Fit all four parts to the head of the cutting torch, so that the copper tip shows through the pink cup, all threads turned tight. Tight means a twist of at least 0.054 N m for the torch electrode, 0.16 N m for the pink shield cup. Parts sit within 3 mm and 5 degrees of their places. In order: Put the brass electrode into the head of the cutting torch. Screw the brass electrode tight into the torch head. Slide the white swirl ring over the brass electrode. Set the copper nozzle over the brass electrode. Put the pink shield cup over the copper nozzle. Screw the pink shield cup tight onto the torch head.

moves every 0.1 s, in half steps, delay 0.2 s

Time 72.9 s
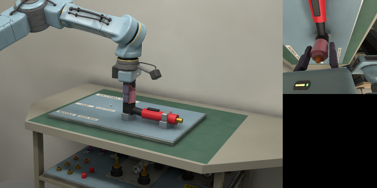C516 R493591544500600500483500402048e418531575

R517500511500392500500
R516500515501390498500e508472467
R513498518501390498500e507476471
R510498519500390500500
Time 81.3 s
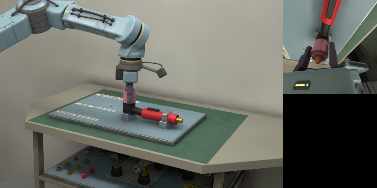C516 R496592544500600500526500404048e420529572

R513498516500392500500
R510500519500392500500
R507500520500392500500
R503500520500392500500
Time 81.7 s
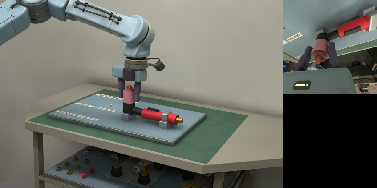C516 R499592547500600500584500446048e421523566

R498498523500390500500e498474476
R492498521500390500500
R489500519500392500500
R486500514501392498500
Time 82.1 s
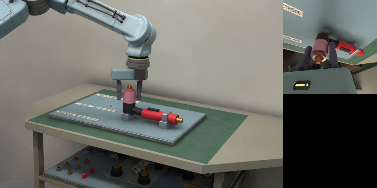C516 R499592552500600500593500537048e422515558

R482500513499392497500
R479498509498392499500
R479498505500392500500
R479500499500392500500
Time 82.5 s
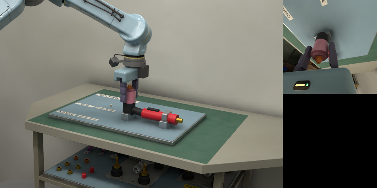C516 R496592555500600500535500594048e420507551

R479500494498390499500
R479500492498390499500
R482500487500390500500
R485500482500392500500e500482461
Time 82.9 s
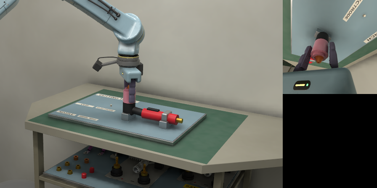C516 R491592555500600500454500589048e420501542

R492498482498402499500
R497500486498416499500
R502500488500444500495
R505500493500474500500
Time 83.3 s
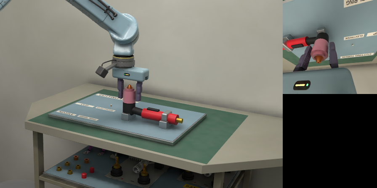C516 R489592551500600500407500537048e420499535

R504500500500494500486
hold
hold
R500500500500502500493
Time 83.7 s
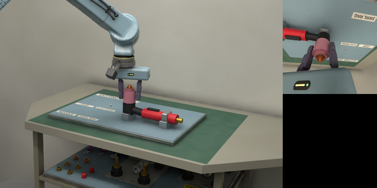C516 R489592550500600500401500512037e421498532

hold
hold
R499500502500518500500
R500500506502548501500
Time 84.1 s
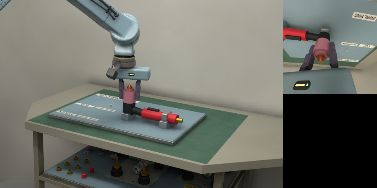C516 R490592550500600500401500512036e421498532

R503500510502578501500
R506502513500602500500
R510502512502612501500
R513502511502614501500
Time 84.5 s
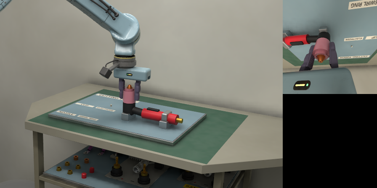C516 R490592551500600500410500544036e420499536

R514502507502618501500
R516502504502620501500
R515502499502620501500e502530546
R516502497502618501500e503532544
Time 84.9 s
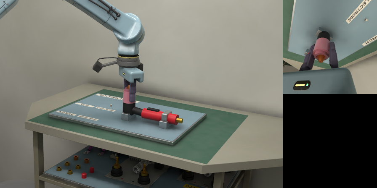C516 R493592554500600500475500597036e420503545

R514502492502618501500e504532540
R512502490502616501500
R509502488502616501500
R506504485502618501500
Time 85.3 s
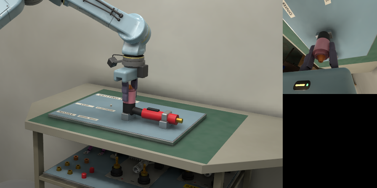C516 R497592553500600499560500580036e420510554

R502504484502618501500
R499504485502616501500
R495504485502616501500
R492504486502616501500e494540538
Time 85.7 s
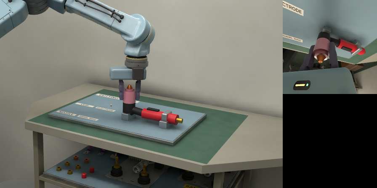C516 R499591549500600499600500493036e421519563

R490504488500616500500
R486504491500616500500
R483504494500618500500
R482504497500618500500
